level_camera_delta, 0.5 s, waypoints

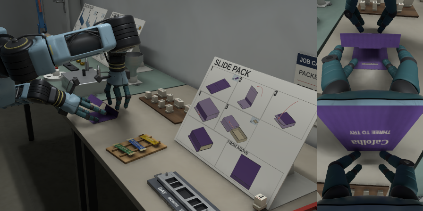R -159 520 1321, -2 100 -1, -56 0 83, 40, tips 18 -28 131, 19 28 130, -19 29 131, -19 -29 131. L -247 527 1261, 70 53 49, 57 0 -82, 112, tips 19 66 131, 19 -66 131, -19 -38 132, -19 39 132. Base. Camera 1337, 0 37 93, 100 0 0

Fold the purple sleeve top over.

R499503500500500500499t501501501i500501501m500500500r500500500 L501509502500500501500m500502500r500500501 B500500500
